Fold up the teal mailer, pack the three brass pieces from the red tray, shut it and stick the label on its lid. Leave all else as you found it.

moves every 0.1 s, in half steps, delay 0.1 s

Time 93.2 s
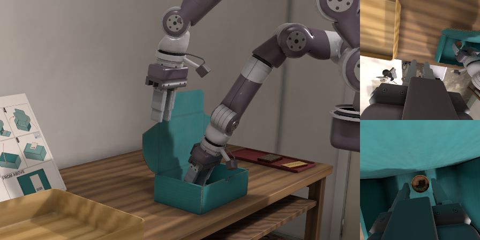C510 R514618634468591525560500580058e574508624 L489558575488599510560500580020e552460561

R535430498487502483500
R548454515485508484507
R565472541483516486500
R583482567484522490506
R597488586487528491500
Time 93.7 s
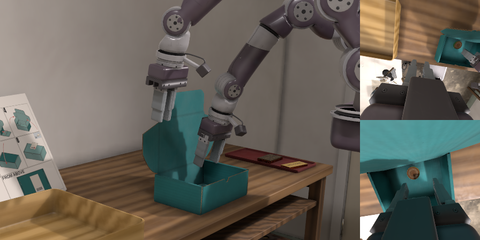C510 R523600635480597515564501577066e579489630 L489558575488599510560500580020e551460561

R603490598487532491505
R605492606489534493500
R599496608492536494503
R588498603496538495500
R576502605498542494500
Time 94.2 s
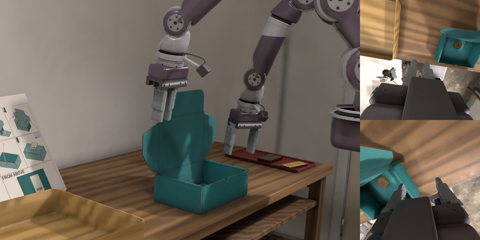C510 R549598660489599507583505556080e588478650 L489558575488599510560500580020e551460561

R567504609501548496500
R560508616503556495500
R555512619505560494500
R551514620505562496500
R546516618506562498500
